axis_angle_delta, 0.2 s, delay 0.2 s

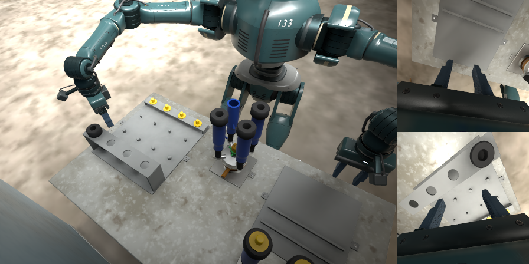R 543 -406 949, -2 0 -100, -46 -89 1, 75. L 416 367 950, 1 0 -100, -4 -100 0, 40. Base. Camera 868 186 1537, -54 -34 -77, -48 88 -5

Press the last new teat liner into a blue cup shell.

right position: 2.1 -7.4 -3.8; rotation: -0.01 -0.11 -0.99 2.4
left position: 0.0 0.0 0.0
base: 0.0 0.0 0.0
